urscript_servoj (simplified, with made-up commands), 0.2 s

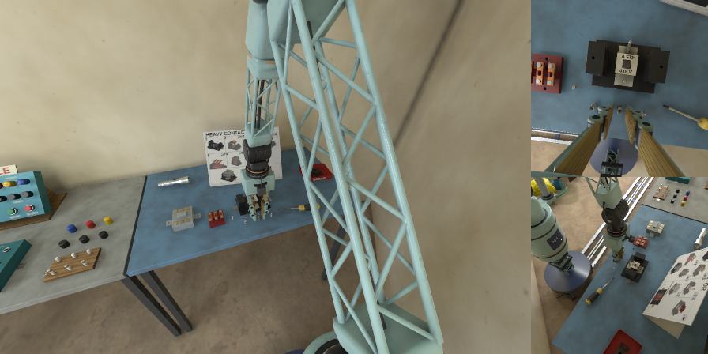R joints 0 36 126 0 19 2, 637 3 40, 0 0 -100, -3 -100 0, 30. Torso joints 143. Base. Head -20 38. Camera 61 180 725, 74 -27 -61, -34 -94 0
servoj([-0.0033, 0.6266, 2.1938, 0.0054, 0.3257, 0.0292])
rq_move(212)
set_torso([0.143])
set_base([0.000, 0.000, 0.0000])
set_head([-0.3509, 0.6619])

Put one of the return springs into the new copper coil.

servoj([-0.0028, 0.6269, 2.1969, 0.0048, 0.3183, 0.0293])
